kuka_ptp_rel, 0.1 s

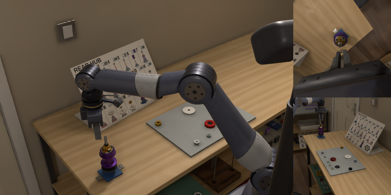R joints -36 45 45 0 91 153, 520 339 191, 0 0 -100, -89 46 0, 11. Torso joints 426. Base. Camera -348 741 938, 69 -49 -54, -60 -80 -4

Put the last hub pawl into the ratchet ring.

PTP_REL {A1 0.61, A2 0.68, A3 1.29, A4 1.35, A5 -1.26, A6 -0.74}
GRIP(0.0)
